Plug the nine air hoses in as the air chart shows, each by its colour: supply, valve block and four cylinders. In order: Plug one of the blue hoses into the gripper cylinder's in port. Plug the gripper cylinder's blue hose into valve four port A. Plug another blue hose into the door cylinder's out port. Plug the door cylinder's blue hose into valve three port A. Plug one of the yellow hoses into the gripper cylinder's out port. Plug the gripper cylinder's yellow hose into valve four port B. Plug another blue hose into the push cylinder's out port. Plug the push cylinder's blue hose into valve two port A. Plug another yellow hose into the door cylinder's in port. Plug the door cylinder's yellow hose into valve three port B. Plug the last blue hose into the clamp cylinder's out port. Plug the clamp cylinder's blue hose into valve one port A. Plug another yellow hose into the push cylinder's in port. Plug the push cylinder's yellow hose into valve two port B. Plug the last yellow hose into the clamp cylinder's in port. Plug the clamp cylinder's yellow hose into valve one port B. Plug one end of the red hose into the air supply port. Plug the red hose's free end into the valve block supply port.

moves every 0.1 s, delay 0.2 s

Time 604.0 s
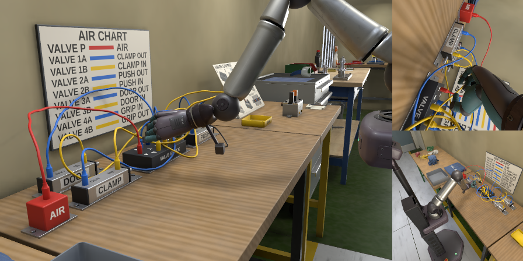C514 R471565491444545570421498439014t518527606i517568608m507543574r490540566l478539559e567465487

R508495492t499495501i499504500
R517489483t498486506i498516507
R527482470t497484510i498516510
R533478462i499512508
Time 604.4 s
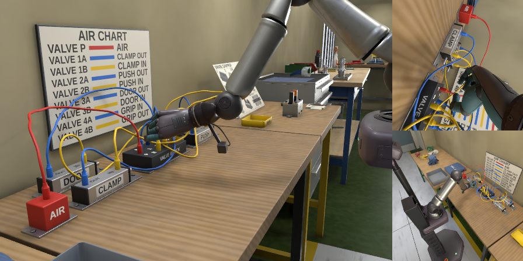C514 R472565491445545570421499439016t517526606i517569608m507543574r490540566l478539559e568464486

R537475457t498495504i500504503e520473475
R539474456t499497502
R540474456t500498501
R539475457t501499501
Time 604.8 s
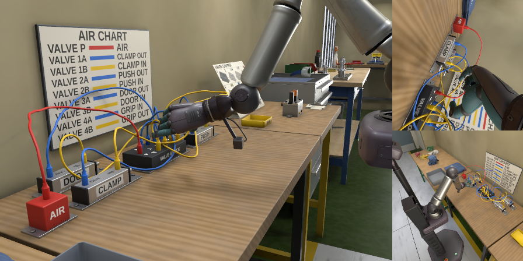C514 R483558478444545570421498439040t514510616i515586618m507543574r490540566l478539559e573456479

R536477460
R532480465
R525484473
R518489481
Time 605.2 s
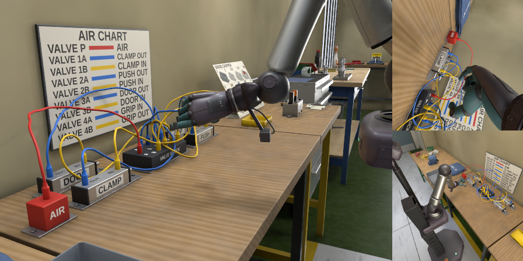C514 R496549463444545570421498439041t515508617i515586618m507543574r490540566l478539559e582446469

R510493489
hold
hold
hold
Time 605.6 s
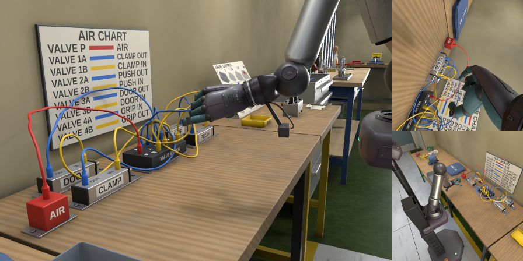C514 R503545454445545570421499439041t515508617i515586618m507543574r490540566l478539559e587443464

hold
hold
hold
hold
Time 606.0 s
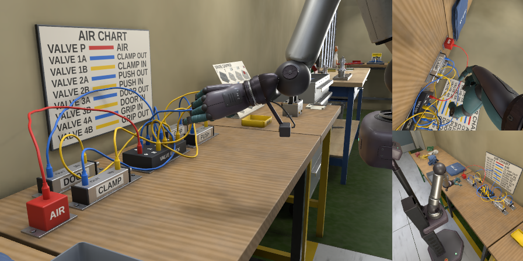C514 R503544454445545570421499439041t515508617i515586618m507543574r490540566l478539559e588442464

hold
hold
hold
hold
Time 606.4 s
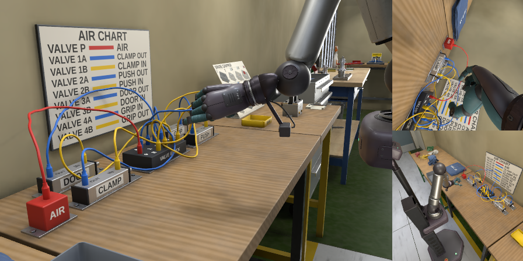C514 R503544454445545570421499439041t515508617i515586618m507543574r490540566l478539559e588442464

done
